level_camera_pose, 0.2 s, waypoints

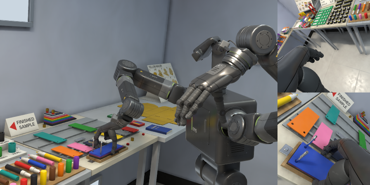R -91 524 1394, 0 100 0, -87 0 50, 61, tips 15 8 124, 24 85 125, 6 85 125, -10 42 57, -22 41 52. L 169 202 792, 0 100 0, 95 0 31, 96, tips 15 12 123, 21 -106 124, 4 -106 125, -13 -107 122, -28 -104 102. Base. Camera 556, 2 19 98, 100 -10 0
R477631598500600500413500550061t500500500i500500500m500500500r500500500l500500500 L542550448500600500595500531096t500500500i500500500m500500500r500500500l500500500 B500500500

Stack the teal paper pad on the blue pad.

R477629598500600500413500549061i500499500m500499500r500499507l501498505
